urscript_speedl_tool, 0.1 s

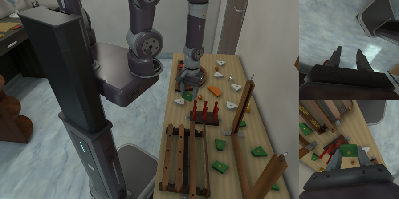R 158 591 725, 0 100 0, -84 0 54, 49. L -431 593 1065, 0 100 0, 5 0 -100, 47. Base. Camera 745, -3 65 76, 100 4 0

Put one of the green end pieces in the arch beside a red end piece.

speedl(in_tool([-0.166, 0.168, -0.001, -0.05, -0.05, 0.69]), a=5) # right
rq_move(134) # right
speedl(in_tool([-0.002, -0.003, 0.002, 0.00, 0.00, 0.00]), a=5) # left
rq_move(128) # left
set_base([0.000, 0.000, 0.00])
